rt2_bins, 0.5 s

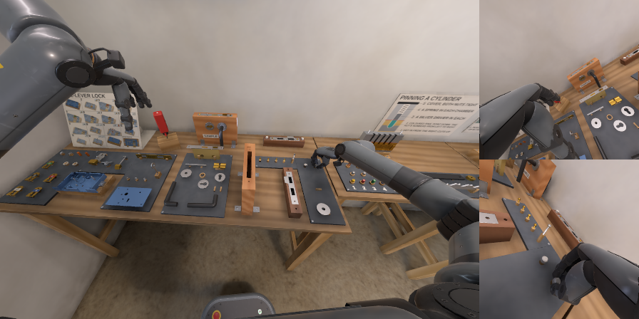R 650 -435 22, 6 2 -100, 93 37 7, 8, tips 17 32 123, 25 58 125, 6 55 124, -13 40 66. L 554 247 389, 0 0 -100, -100 0 0, 96, tips 17 13 122, 29 -106 123, 6 -107 125, -18 -107 121. Base. Camera 131 -6 613, 70 -5 -71, -7 -100 0

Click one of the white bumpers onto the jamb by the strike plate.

0 128 128 128 128 128 128 255 128 128 128 128 128 128 128 128 128 128 128 126 128 128 128 128 128 128 0 128 128 128 128 128 128 128 128 128 128 128 128 128 128 128
